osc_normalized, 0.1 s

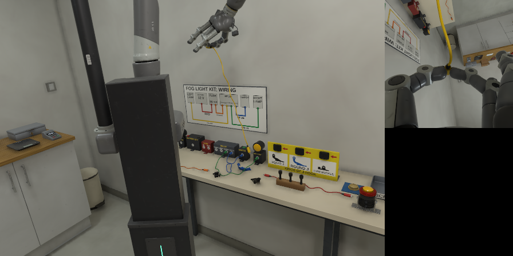R 366 -240 684, 39 53 -75, -65 74 18, 4, tips 0 -16 159, 30 95 176, 0 11 161, -30 95 176. Base. Camera -985 -242 733, 95 9 -31, 6 -99 -10

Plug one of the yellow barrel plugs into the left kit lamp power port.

[0.159, 0.040, -0.026, 0.019, 0.024, -0.111, 1.00, 0.000, 0.000, 0.000, 0.000, 0.000, 0.000, 0.000, 0.000, 0.000, 0.000, 0.000, 0.000, 0.000, 0.000, 0.000]
